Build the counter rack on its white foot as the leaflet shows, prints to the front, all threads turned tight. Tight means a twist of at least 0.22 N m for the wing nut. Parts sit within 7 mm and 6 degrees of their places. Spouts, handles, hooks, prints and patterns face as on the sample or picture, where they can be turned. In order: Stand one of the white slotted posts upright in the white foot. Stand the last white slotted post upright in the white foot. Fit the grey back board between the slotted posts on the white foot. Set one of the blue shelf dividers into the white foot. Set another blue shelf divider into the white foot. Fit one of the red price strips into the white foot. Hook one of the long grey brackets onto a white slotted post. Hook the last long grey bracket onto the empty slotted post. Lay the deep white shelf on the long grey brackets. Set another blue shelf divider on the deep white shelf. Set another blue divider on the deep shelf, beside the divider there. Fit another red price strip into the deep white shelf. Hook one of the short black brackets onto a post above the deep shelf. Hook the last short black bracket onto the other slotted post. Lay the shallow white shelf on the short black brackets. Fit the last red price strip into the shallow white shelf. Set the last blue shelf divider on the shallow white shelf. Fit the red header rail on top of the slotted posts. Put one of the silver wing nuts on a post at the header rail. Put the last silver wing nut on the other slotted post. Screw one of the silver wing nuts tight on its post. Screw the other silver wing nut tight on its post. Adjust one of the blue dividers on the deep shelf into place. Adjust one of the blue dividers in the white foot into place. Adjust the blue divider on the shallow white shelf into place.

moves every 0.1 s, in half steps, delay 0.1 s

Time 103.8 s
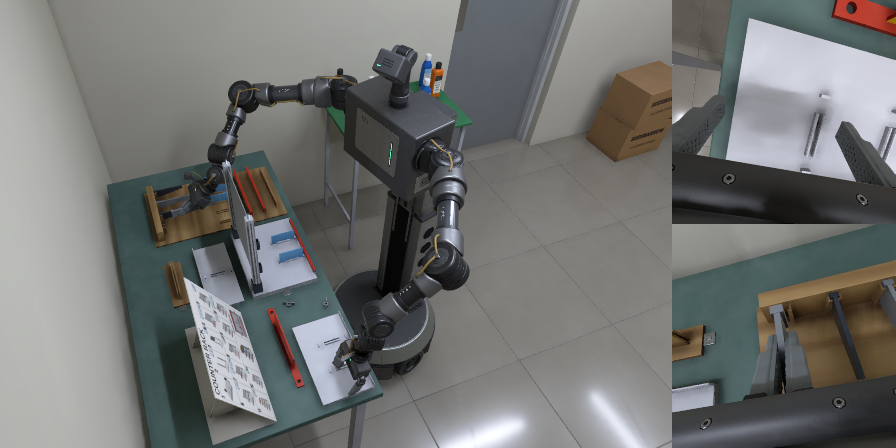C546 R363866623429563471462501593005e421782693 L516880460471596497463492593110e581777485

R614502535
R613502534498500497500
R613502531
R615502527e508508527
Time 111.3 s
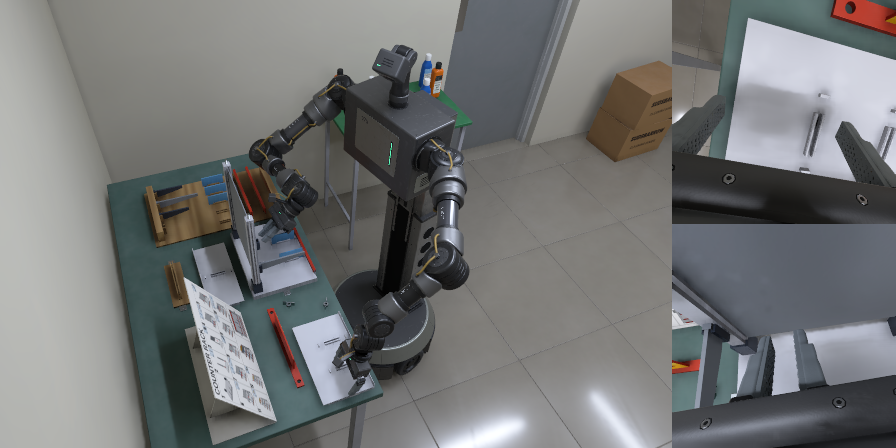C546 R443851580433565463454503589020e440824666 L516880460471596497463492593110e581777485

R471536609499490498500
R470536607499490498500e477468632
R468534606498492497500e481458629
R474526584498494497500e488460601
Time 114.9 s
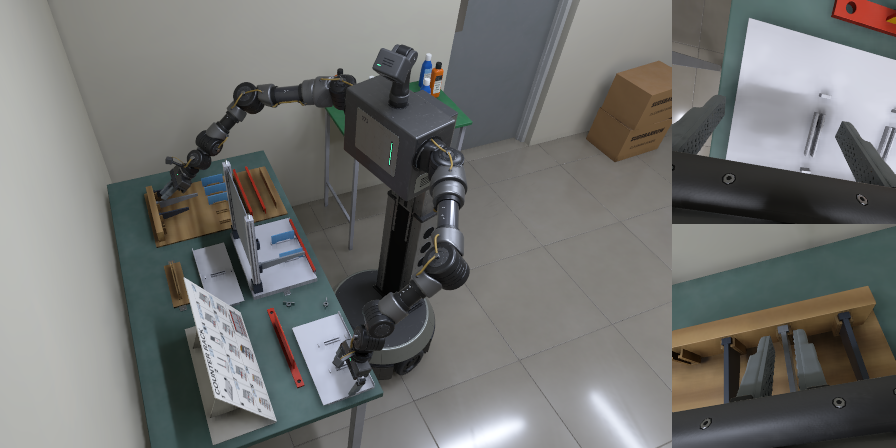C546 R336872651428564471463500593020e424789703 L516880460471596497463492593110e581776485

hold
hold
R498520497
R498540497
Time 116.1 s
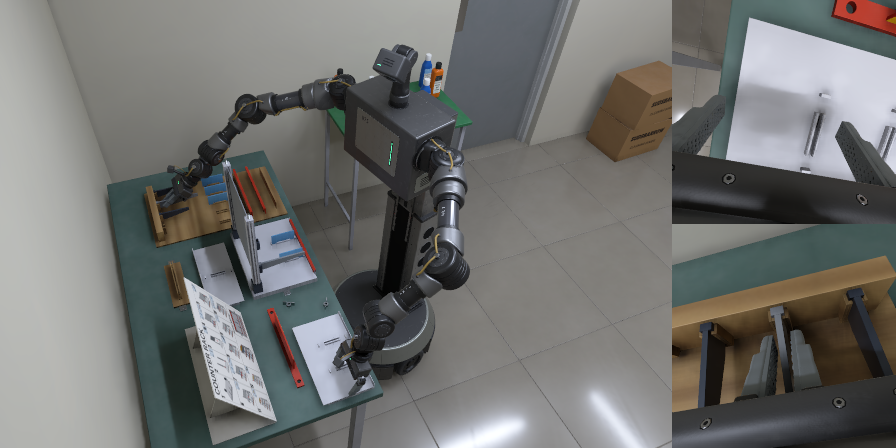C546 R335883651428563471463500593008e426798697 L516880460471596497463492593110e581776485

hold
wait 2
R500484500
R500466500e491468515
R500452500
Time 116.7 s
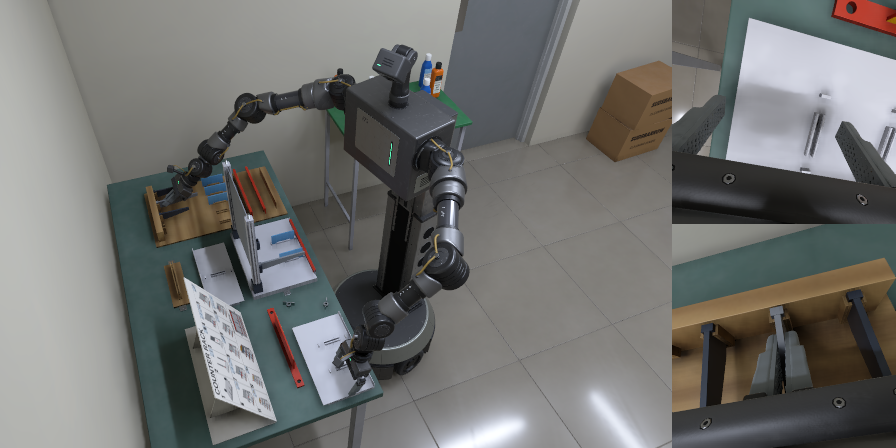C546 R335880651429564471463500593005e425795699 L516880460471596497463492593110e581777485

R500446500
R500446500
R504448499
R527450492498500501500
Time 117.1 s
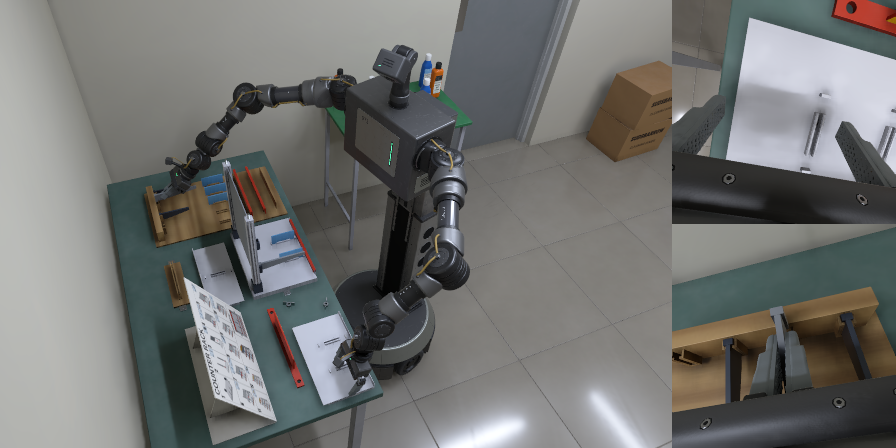C546 R336871651428563471463500593005e424789702 L516880460471596497463492593110e581777485

R554452481495498504500
R583466473494496505500
R599482468491496505500
R608496466489496506500e514498540
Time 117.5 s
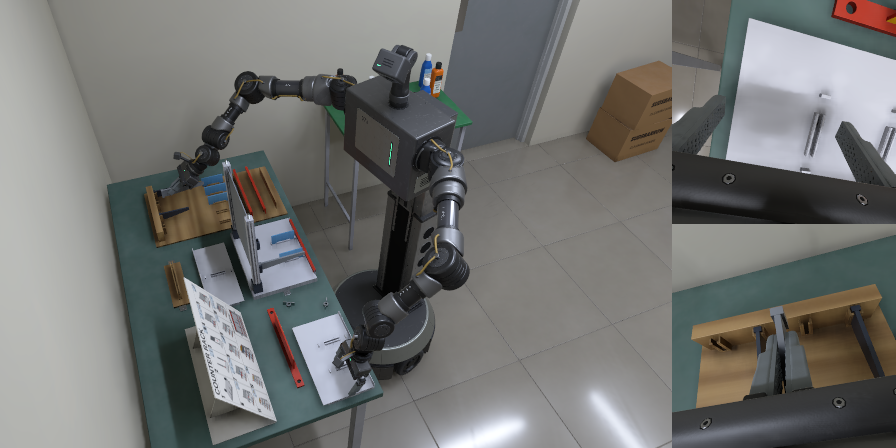C546 R347863647427561468461502592005e425783711 L516880460471596497463492593110e581777485

R608504466489496506500e511506527
R611506469489496506500e511512524
R613504473491496507500e511522517
R614496480489496509500e513522520
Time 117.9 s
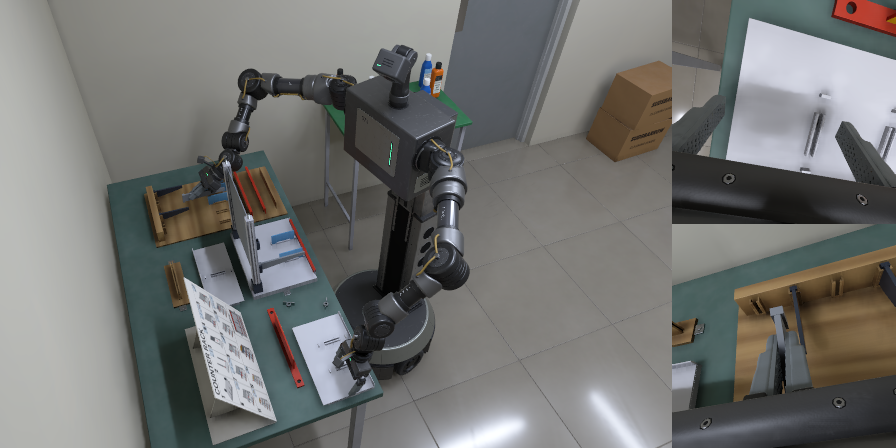C546 R369864640426555462459507591005e428783718 L516880460471596497463492593110e581777485

R610484488491496507500
R608468495494498502500
R602456494500500500500
R597452485506502495500
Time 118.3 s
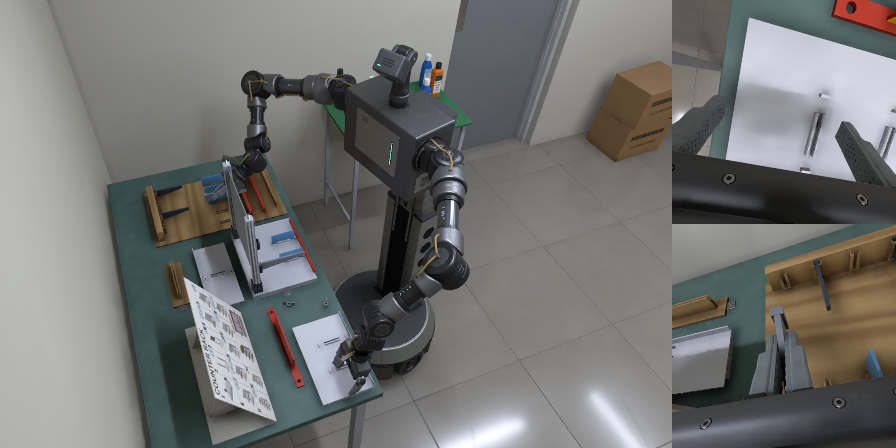C546 R394858638425551459457509590005e431787723 L516880460471596497463492593110e581777485

R596452471509504493500
R595456456511504491500
R595462449512504493500
R593466443512504493500
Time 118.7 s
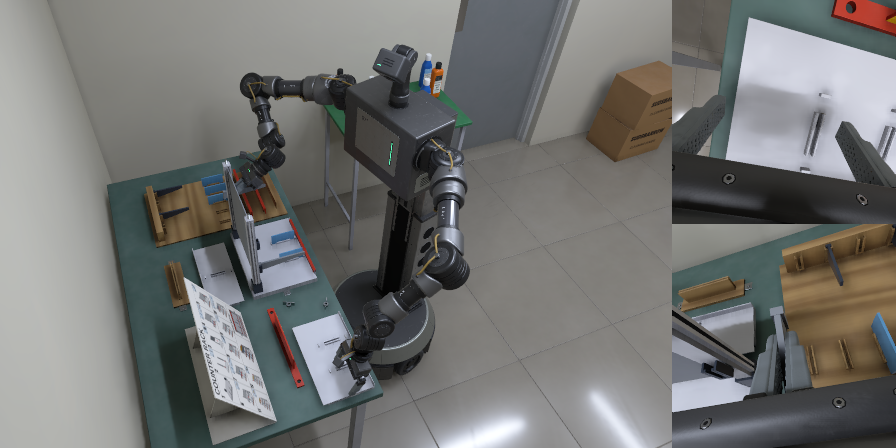C546 R411851633426558464460506591005e429788719 L516880460471596497463492593110e581777485

R590470440512504493500
R573484441509502493500
R545492444506502495500
R508506461
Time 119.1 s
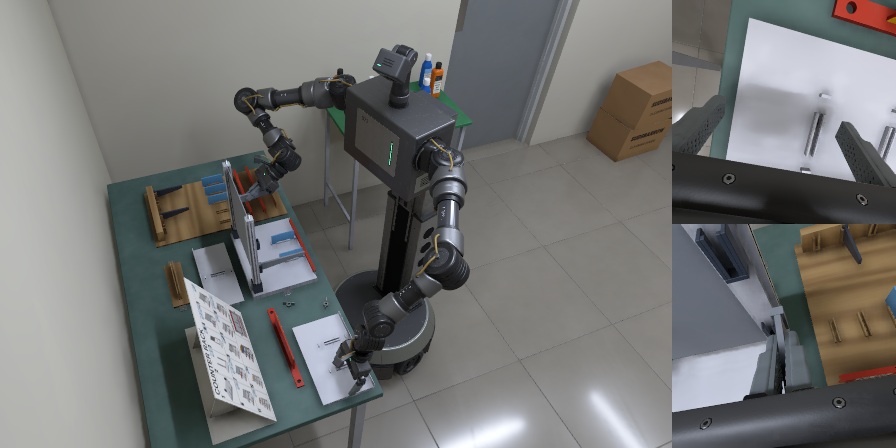C546 R427846621429563470462501593005e425793701 L516880460471596497463492593110e581777485

R480512475
R477512490
hold
hold
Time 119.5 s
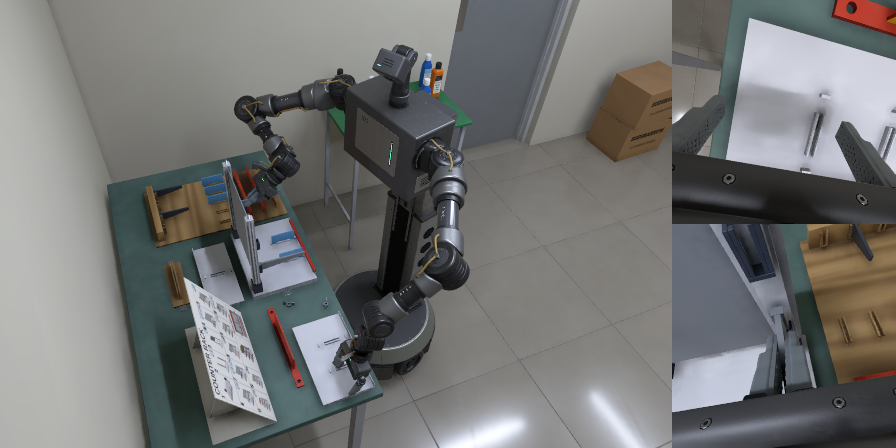C546 R425848617429564471463501593005e426798695 L516880460471596497463492593110e581777485

hold
hold
hold
R498500501
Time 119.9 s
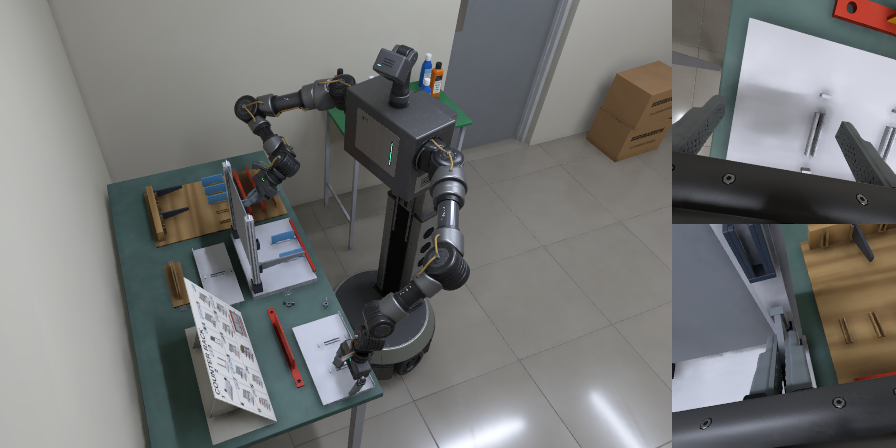C546 R425847617429564471462500593005e426798695 L516880460471596497463492593110e581777485

R494502499502500499500
R493504498
R494506495503502500500
R495508497
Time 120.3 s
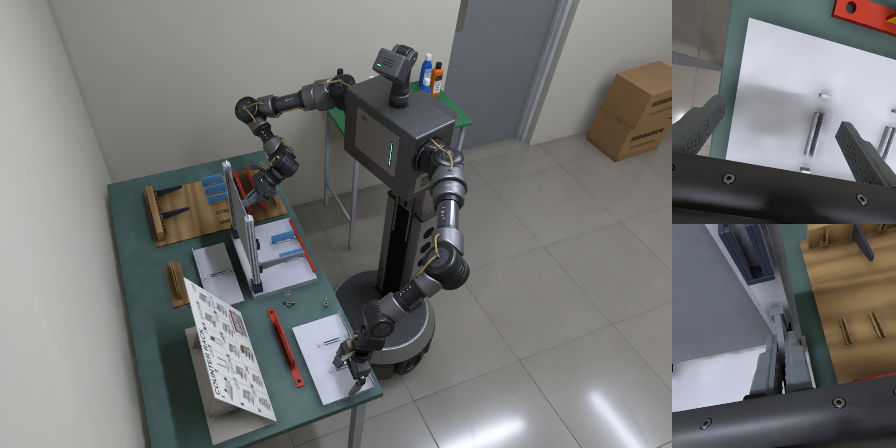C546 R424848616429565472463500593005e426800695 L516880460471596497463492593110e581777485

R499510498502500499500
R500512500
R500512500
R500512500
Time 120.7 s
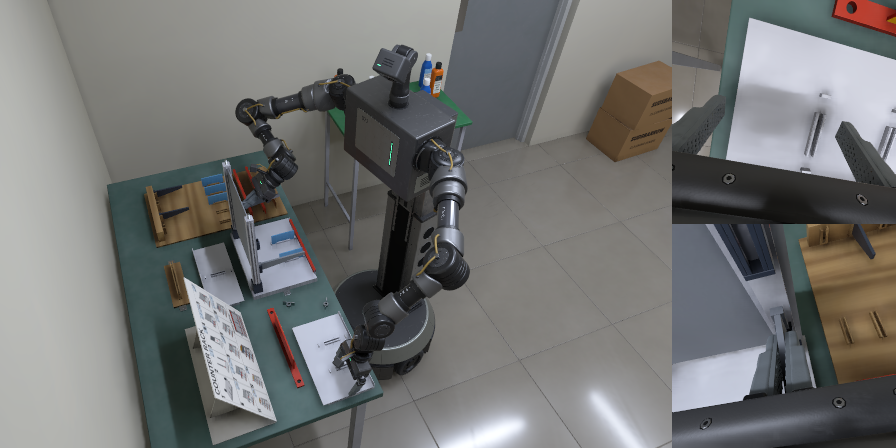C546 R423850616429565472463499593005e427801694 L516880460471596497463492593110e581777485

R500512500
R500512500
R500512500
R501512502
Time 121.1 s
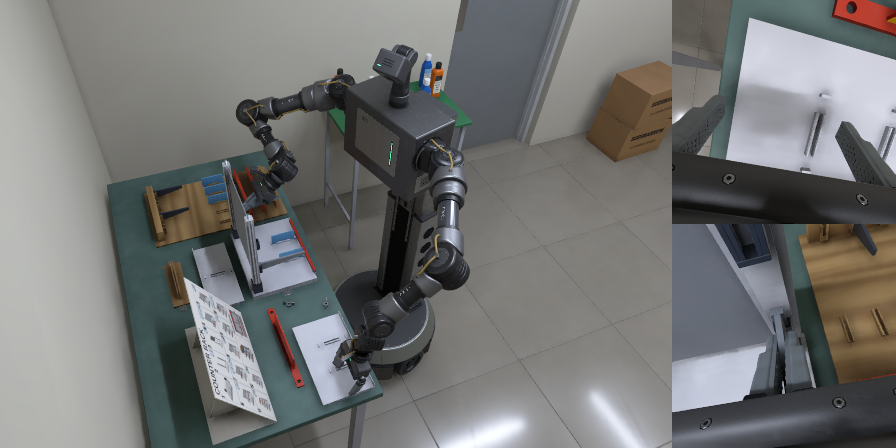C546 R423853616429565472463499593005e427802694 L516880460471596497463492593110e581777485

R501512502
R500514500
R500512500
R500512500
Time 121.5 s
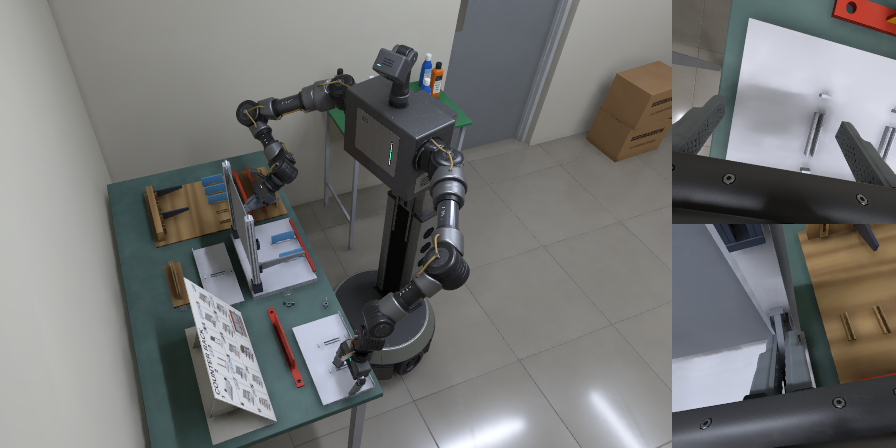C546 R423855616429565472463499593005e427803694 L516880460471596497463492593110e581777485

R500512500
R500512500
hold
R500500500
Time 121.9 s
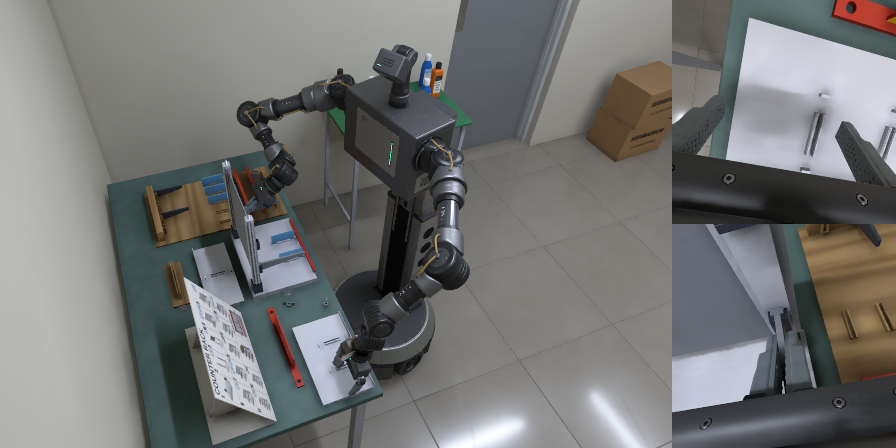C546 R423857616429565472463499593005e427804694 L516880460471596497463492593110e581777485

hold
hold
hold
hold
hold
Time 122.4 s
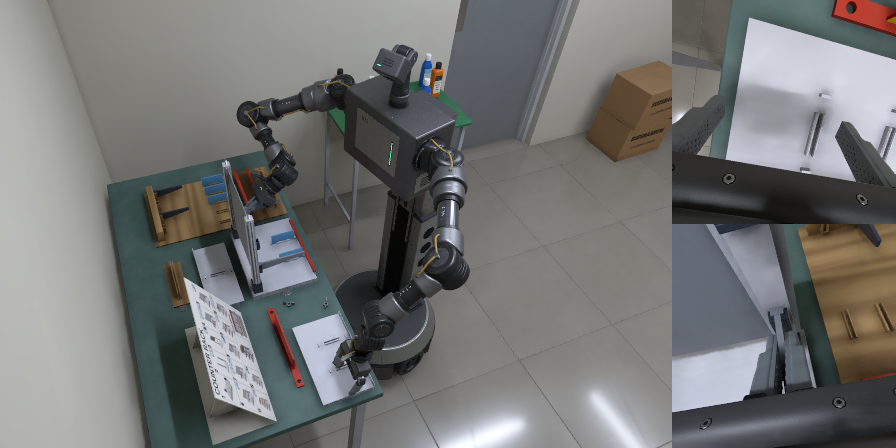C546 R423857616429565472463499593005e427804694 L516880460471596497463492593110e581777485

R500500500500500500515 L501516502
L502532503
L502540503
L500536503
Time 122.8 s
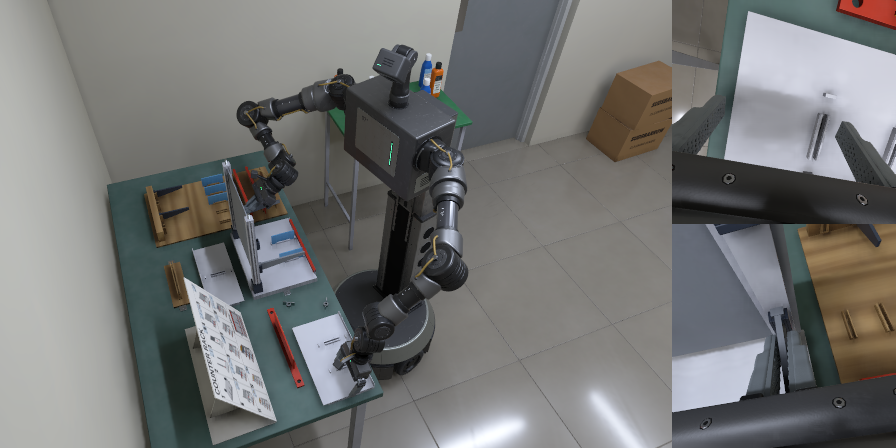C546 R423857616429565472463499593016e427804694 L517884461471596497463492593110e581778486

R501500502 L500522500
hold
L500500500
L500500500500500500460
L500500500502500499460
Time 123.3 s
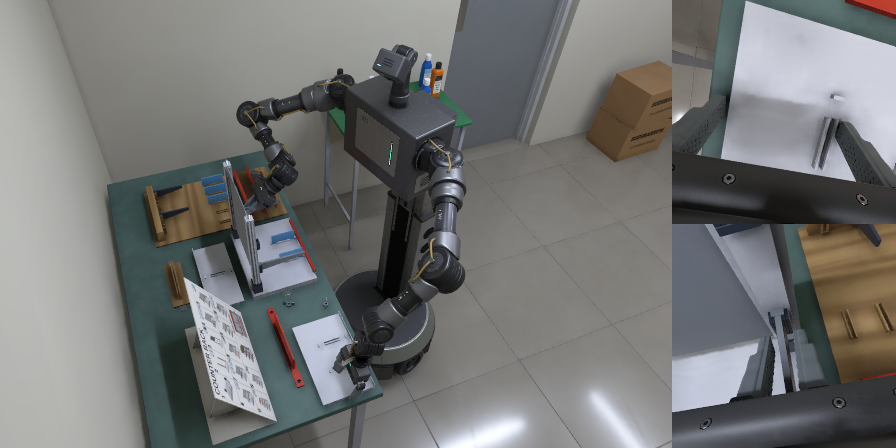C546 R423857616429565472463499593020e427804694 L517888461471596497463492593110e579782486

L500500500502500499460
L500500500500498500460
L500500500500498500490
L500500500500500500490
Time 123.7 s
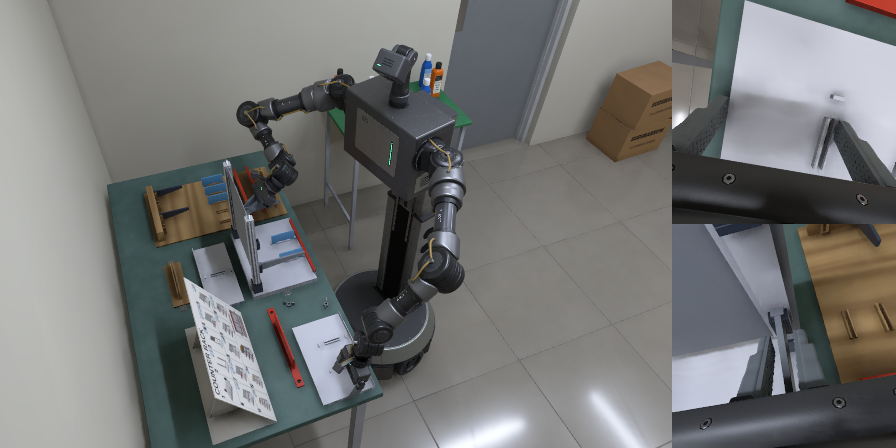C546 R423857616429565472463499593020e427804694 L516888461471596497463491592104e579782486

L500500500500500500490
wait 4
R500482500 L500486500
R500464500 L500474500
R500442500 L498460501
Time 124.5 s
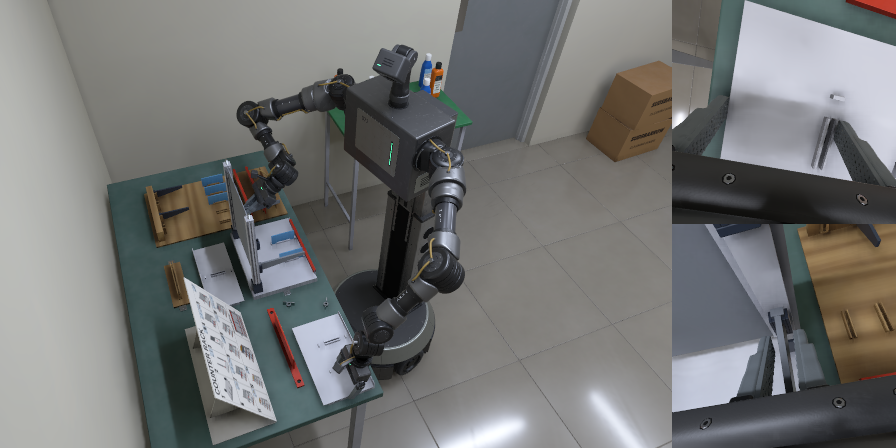C546 R423855616429565473463499593020e427803695 L517887460472596497463492592104e580780486

R501434504498498501500 L498452507
R495436519492490509500 L490436523504500502500
R491454535487482515500 L485430539507498502500
R494480538489482511500e496432576 L484442541
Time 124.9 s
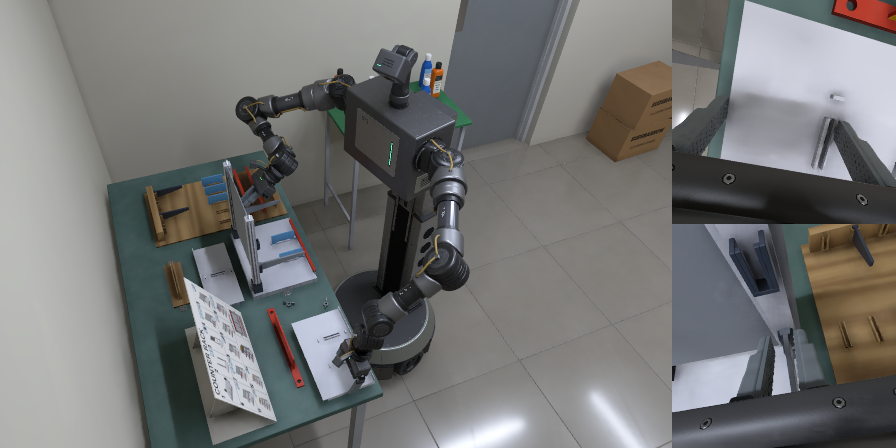C546 R423845617429563470461500592020e426799698 L516879462472596497463492592104e582776485

R497500532494488502500 L488464530
R499510521498492497500 L492482519504500502500
R497512515499494496500 L493488513
R497512515499494496500 L494488515506500501500
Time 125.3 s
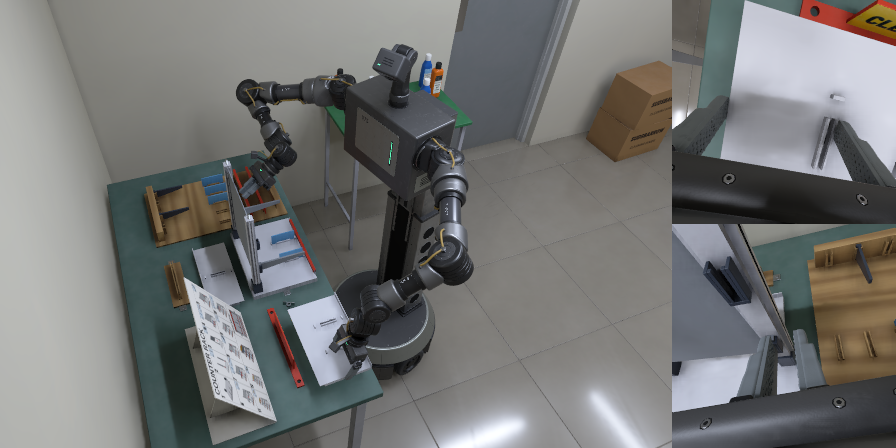C546 R422843623430558459452503587020e427790712 L513871468471596498462490592104e584771485

R503514513499492496500e497484502 L494484518507500502500
R506514511496492495500e480444468 L493482521
R495508516498494497500e465406446 L492482519
R484504522500496500500e478408472 L492486516504500502500
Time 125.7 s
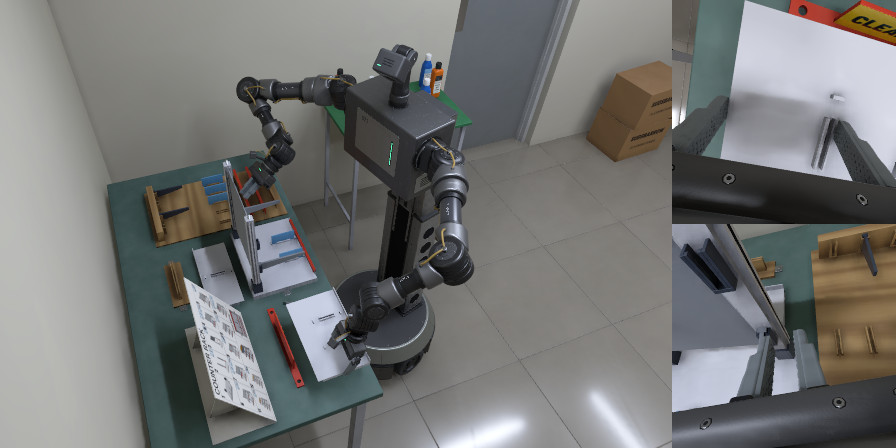C546 R422845625434560455448506585020e426786711 L512869471471596500462488592104e584770485

R487504523500496500500e498440507 L492486516507500502500
R495512526500496497500e510470538 L495484519
R494518535502494493500e519478564 L488474530505500503500e496486498
R486522544504492489500e526474576 L484468541505500503500e498480501
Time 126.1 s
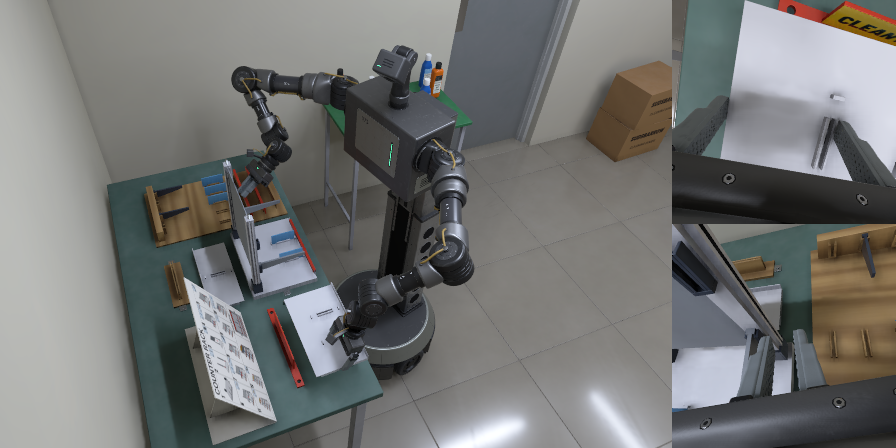C546 R420847629435560453445507583020e424773710 L510867474470595502462486591104e584769485

R481526550505490486500e530476578 L482466545507498502500
R483528549505490486500e533488571 L482470545
R473530557509490483500e536490569 L475460555507500502500
R455538573517492476500e541494569 L465448575511500504500
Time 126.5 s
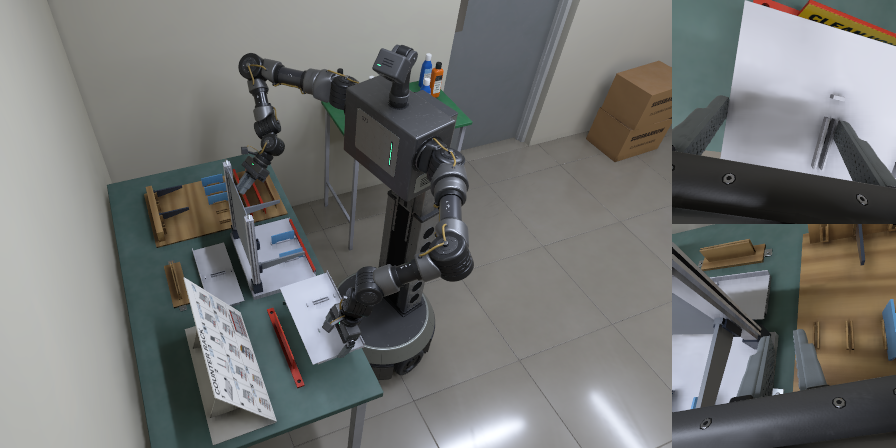C546 R416852639444567450440510580020e432769729 L506860483469595503461484591104e582764485

R440546585523498472500e532498551 L461440594511498504500
R432546586528508471500e512504521 L458436599510498503500
R431542571529516472500e492506486 L459444603
R431540554529522475500e474504460 L456454603
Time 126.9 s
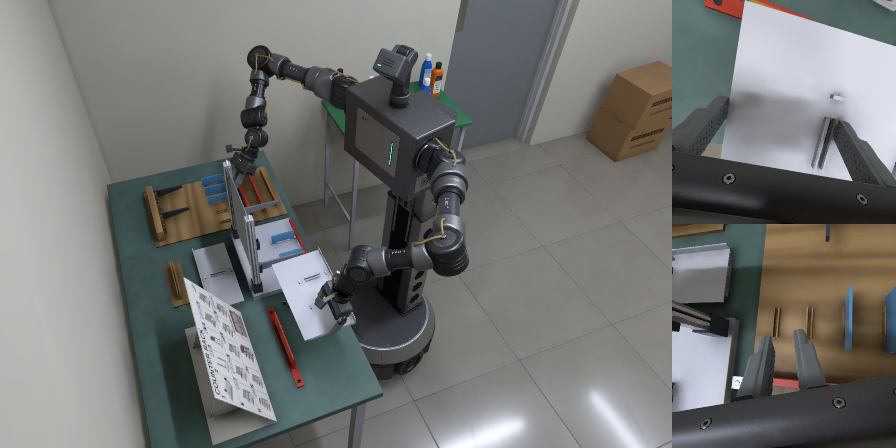C546 R406859653456580459441509580020e436769736 L500851498468594507460480589104e578761486

R437536536526524478500e465504446 L459468603502502499500
R441536528522528480500e464506434 L458474606499504498500
R456540519516524485500e468506439 L459480610497504500500
R474544512509514493500 L460486615497504500500
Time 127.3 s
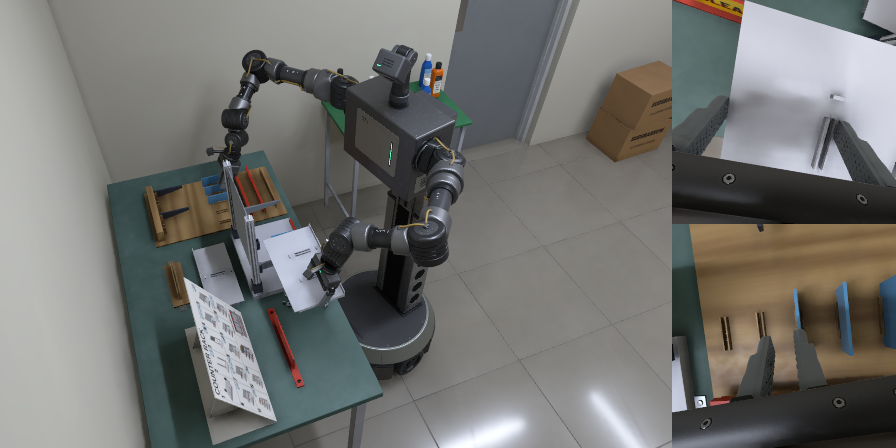C546 R392867662466592481457503590020e430770727 L491843519469595506460481590104e564755490

R489536506506506498500 L460490615499504498500
L459494613498504497500
L459498610498504497500
L458500612497504500500e394490582
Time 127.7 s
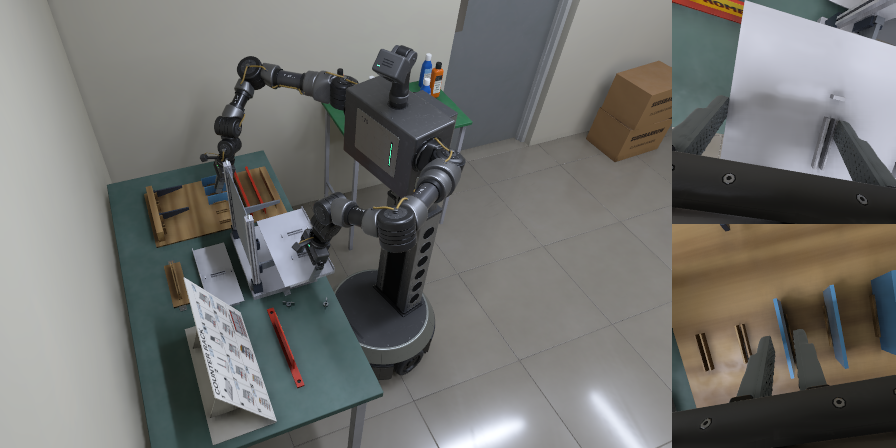C546 R389874663468594487463500593020e427772720 L482842544471596502461486591104e538753503

R503500500 L458500612497504500500
L457500610497504500500
L451506587499502498500
L444510551
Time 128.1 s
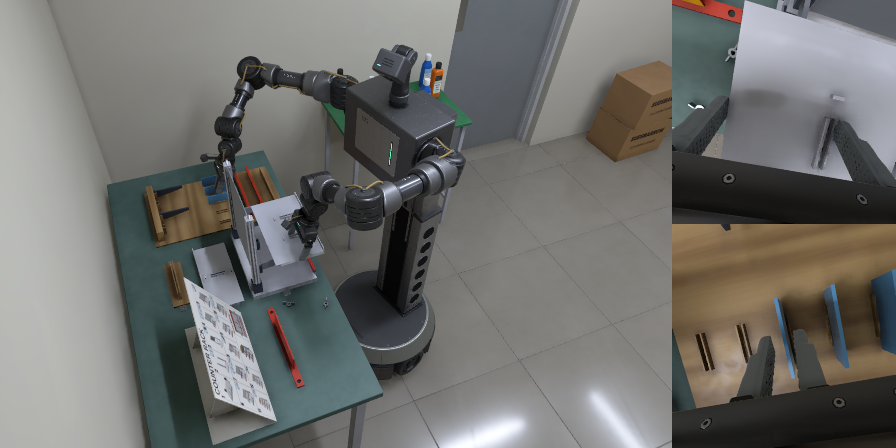C546 R389874663468594487463500593020e427772720 L474843563473596499463490592104e524751517

L444512516
L451512493
L466506486
L484502492
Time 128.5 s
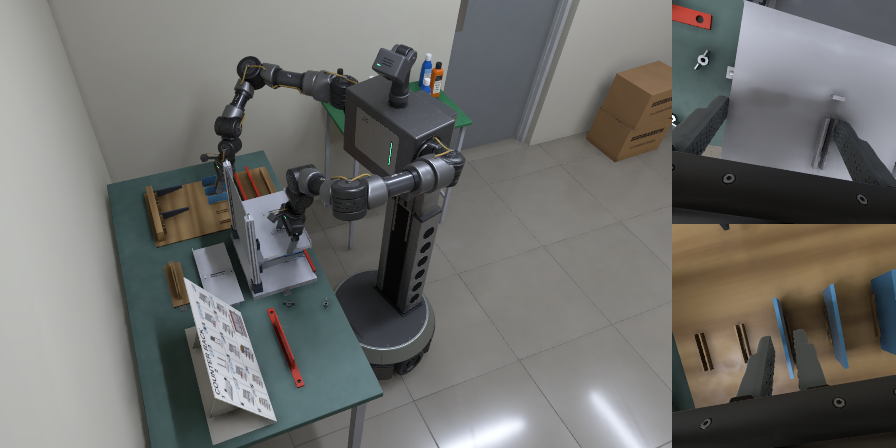C546 R389874663468594487463500593020e427772720 L463846569474596499463491592104e516754526

L497498500
hold
hold
hold
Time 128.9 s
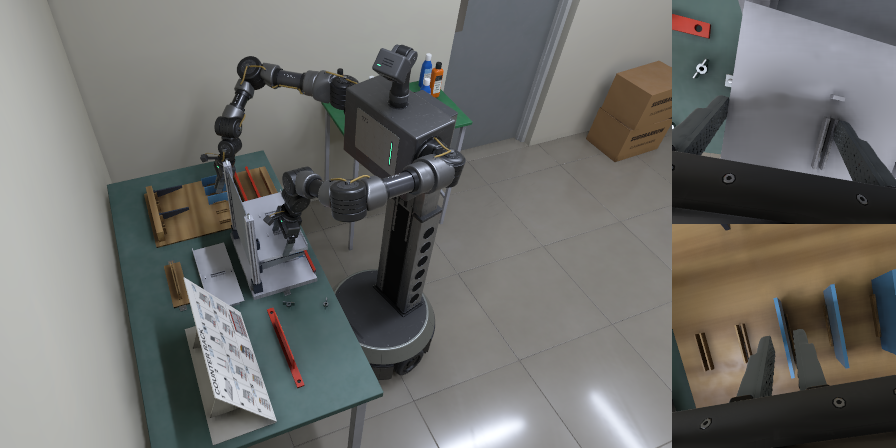C546 R389874663468594487463500593020e427772720 L461846568473596499463491592104e516755526

L497500500502500499500
L494504499
L496508501
L498508501
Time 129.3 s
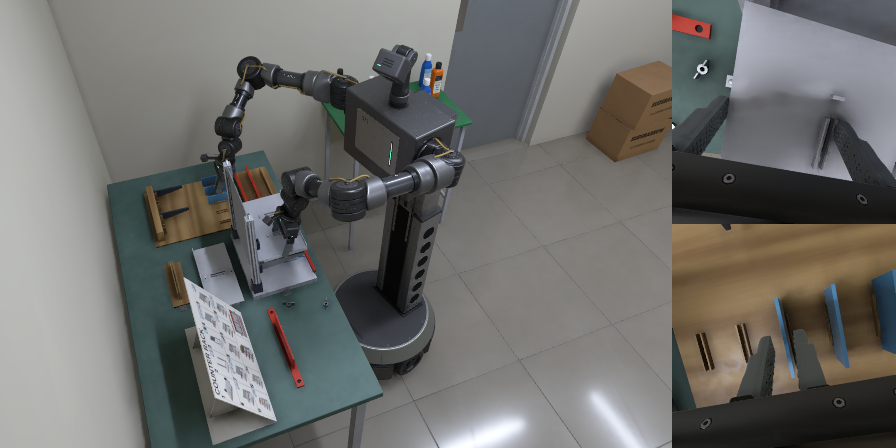C546 R389874663468594487463500593020e427772720 L460847567474597498463492592104e515755527

L500508500
L500508500
L502510499
L501510502501500502500
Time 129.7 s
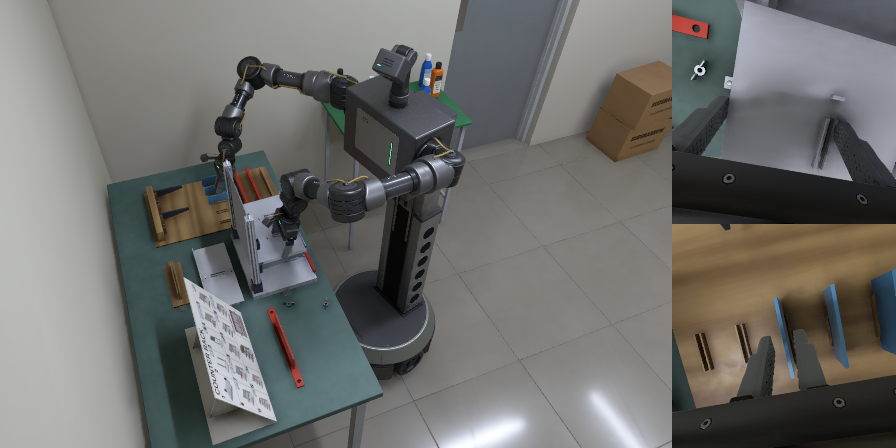C546 R389874663468594487463500593020e427772720 L460849567474597498463492592104e515757527

L501510502501500504500
L501508502501500507500
L503506500501500507500
hold
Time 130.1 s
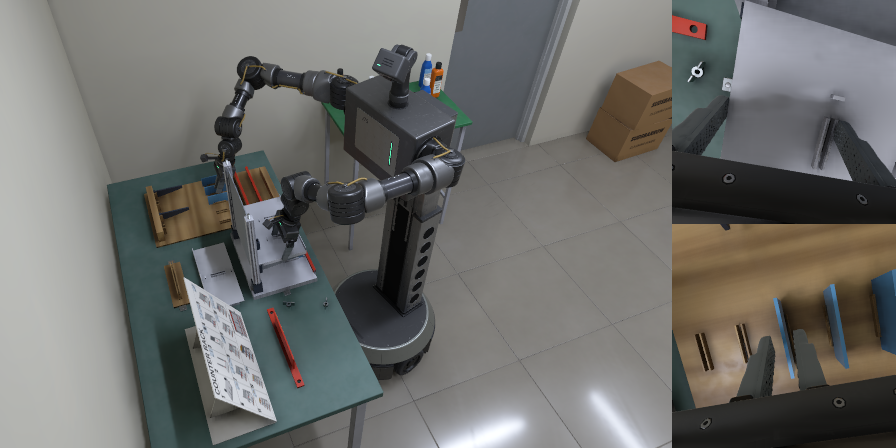C546 R389874663468594487463500593020e427772720 L460852567472596498463492592104e515759526

hold
hold
R500512500 L500500503499500498510
R502526499499500498500
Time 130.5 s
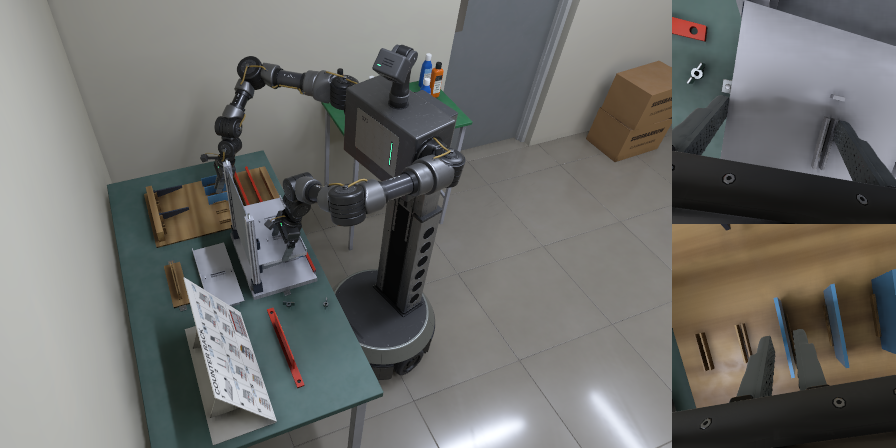C546 R389874663468594487463500593020e427772720 L460852567470595497463491593104e515760526

R502536499
R499536498
R500532497
R500528500
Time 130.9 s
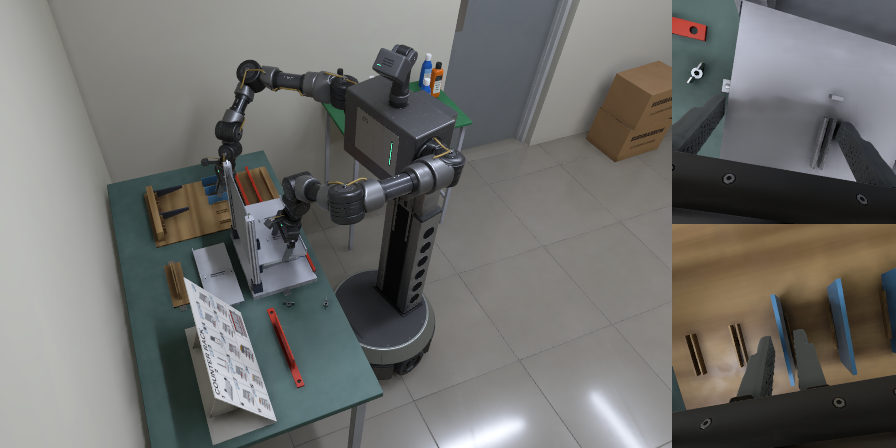C546 R389881663469594487463501593020e427776717 L460852568471596496463492593110e514759527

R501516502
hold
hold
R500498500500500500480
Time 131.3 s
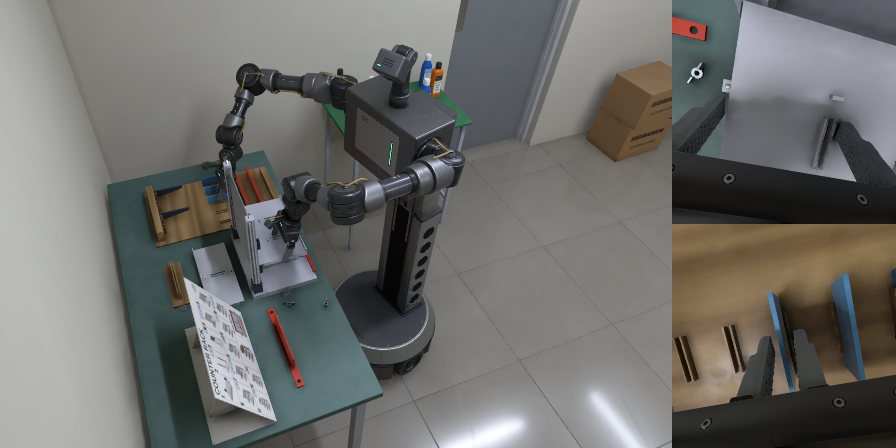C546 R389884663469594487463501593020e426777717 L460852568471596496463492593110e514760527

hold
hold
hold
hold
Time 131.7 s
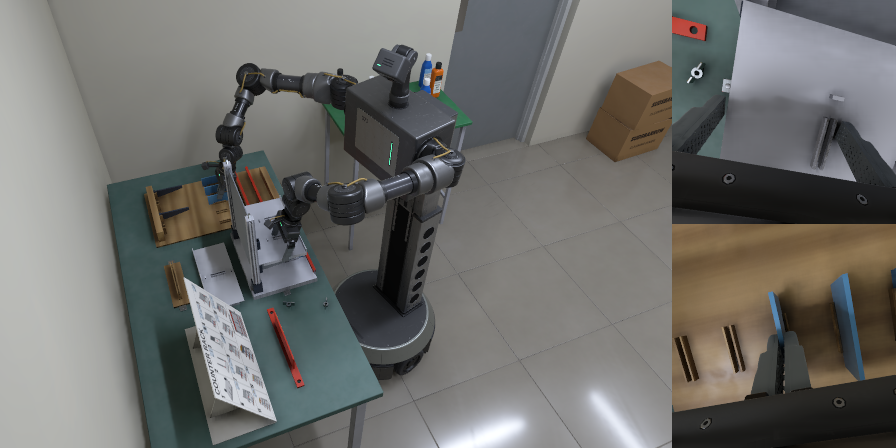C546 R389884663469594487463501593003e426777717 L460852568471596496463492593110e514760527

hold
hold
hold
L500500497
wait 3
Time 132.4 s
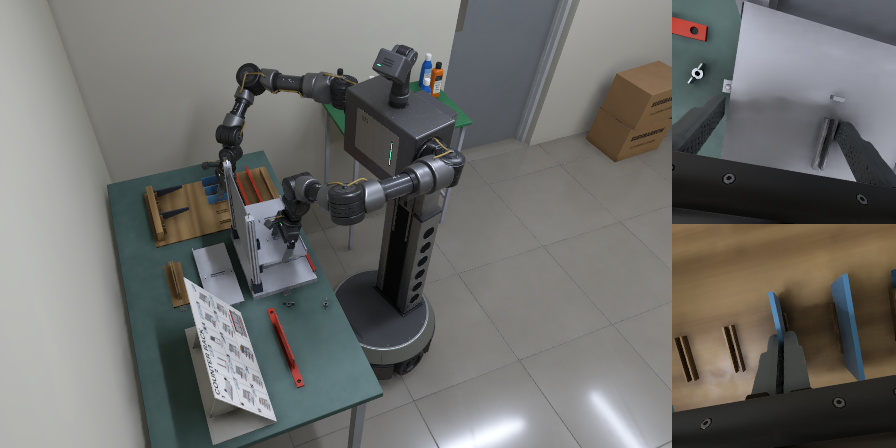C546 R389884663469594487463501593003e426777717 L460852567471596496463492593110e514760527

R502476499 L500490500
R502450499 L500478500
R509426493 L503464500
R522414486 L506456495e509462495
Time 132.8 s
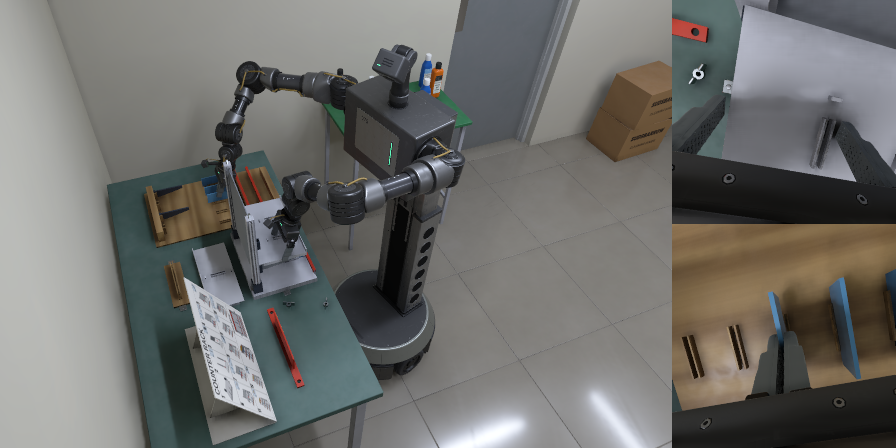C546 R389879663469594487463501593003e427775719 L459850567471596496463492593110e514758527

R545414467500498500500 L518450468497500500500
R566422454e493462488 L533452439496500498500
R580430443e488462469 L546460416496500498500
R586434438e484460454 L551468407496502498500
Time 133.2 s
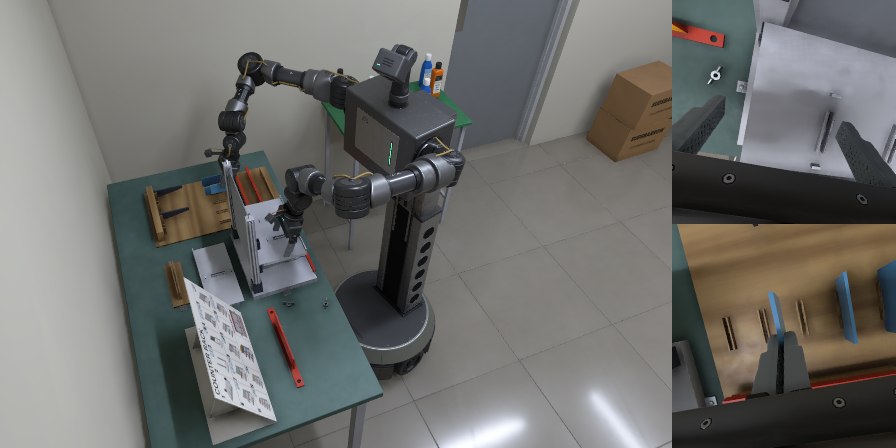C546 R399861656468594486462501592003e427766719 L464840560472596495463494593110e522749519

R588436437e480458439 L555476401
R586440438500500500500 L556480406496502498500
R582442433 L560484408496500498500
R580446427e483446387 L561486409493500498500
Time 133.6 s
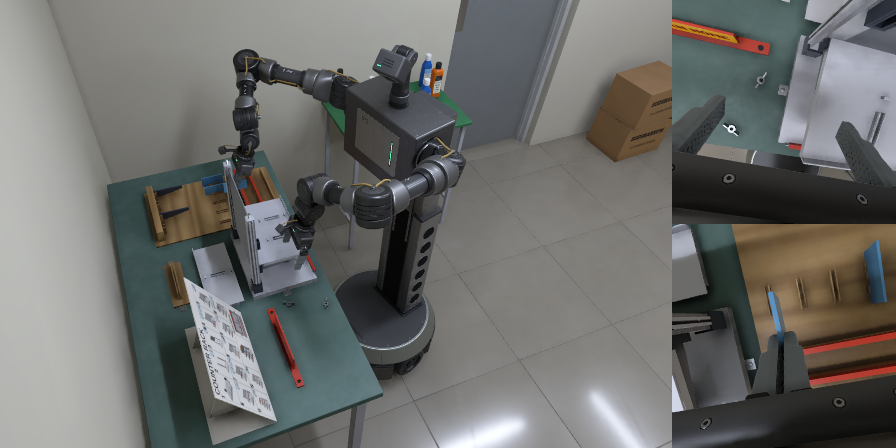C546 R414850646468594486462501592003e424760710 L473836543472596493464496593110e533746509

R578452418e491428365 L563492408493498498500
R578456414e504424352 L565494408493496498500
R574462407e516436348 L567492407493494498500
R571470406e531436351 L564490410492494499500
